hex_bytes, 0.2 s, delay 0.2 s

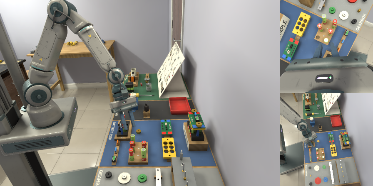R -80 518 660, 21 88 -43, -89 -1 -45, 27. Base. Camera 623, -3 48 88, 100 6 0

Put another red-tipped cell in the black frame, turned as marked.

7E07FF844800800800C0A800800800
